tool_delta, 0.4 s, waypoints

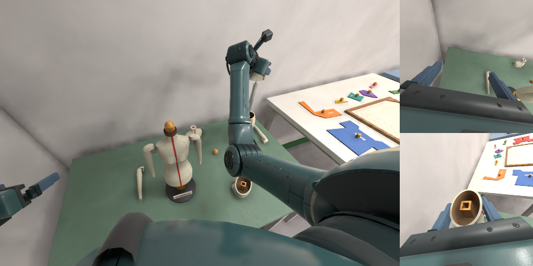R 236 259 621, 58 47 67, 73 6 -68, 63. L -441 374 192, -22 57 79, 96 -1 27, 110. Base. Head -21 45. Camera 1401, 0 71 71, 100 0 0

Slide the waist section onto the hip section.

R498503498500501500491 L500500500 B500500500 E502497
